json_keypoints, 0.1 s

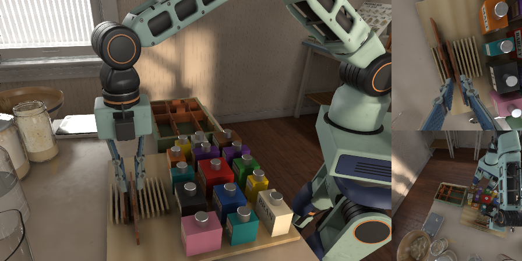R 531 361 104, 1 0 -100, -86 -50 -1, 19. Base. Camera 291 762 480, 21 -85 -49, -97 -25 2
{"arm": {"points": [529.5, 361.2, 224.5, 547.5, 371.2, 104.7, 513.8, 351.6, 104.3]}, "base": [0.0, 0.0, 0.000]}

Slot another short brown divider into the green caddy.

{"arm": {"points": [529.3, 361.6, 220.0, 547.4, 372.5, 100.3, 513.7, 352.9, 99.8]}}
